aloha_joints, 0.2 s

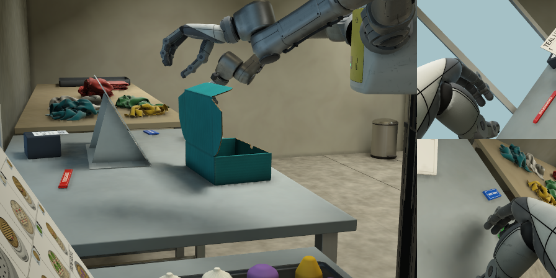R joints 62 75 -88 116 36 -69 108, 632 -392 881, 0 0 -100, 83 -56 0, 84, tips 10 1 134, 25 101 135, 7 101 135, -11 102 132. L joints 73 102 -94 126 -9 -29 104, 622 382 1112, 56 0 -83, -81 21 -55, 34, tips 14 -26 134, 25 -76 135, 6 -76 136, -12 -76 131. Torso joints 721. Base. Camera 416 1770 1182, 9 -98 -18, -100 -9 0
[1.275, 1.788, -1.637, 2.206, -0.156, -0.505, 1.816, 0.33, 0.014, -0.026, 0.134, 0.025, -0.076, 0.135, 0.006, -0.076, 0.136, -0.012, -0.076, 0.131, 1.082, 1.306, -1.533, 2.018, 0.631, -1.205, 1.890, 0.81, 0.010, 0.001, 0.134, 0.025, 0.101, 0.135, 0.007, 0.101, 0.135, -0.011, 0.102, 0.132, 0.721, 0.000, 0.000, 0.000]

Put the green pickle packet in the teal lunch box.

[1.275, 1.788, -1.637, 2.206, -0.156, -0.505, 1.816, 0.33, 0.014, -0.026, 0.134, 0.025, -0.076, 0.135, 0.006, -0.076, 0.135, -0.012, -0.076, 0.131, 1.073, 1.319, -1.521, 1.965, 0.655, -1.195, 1.880, 0.80, 0.010, 0.002, 0.134, 0.025, 0.101, 0.135, 0.007, 0.101, 0.135, -0.011, 0.101, 0.132, 0.721, 0.000, 0.000, -0.001]
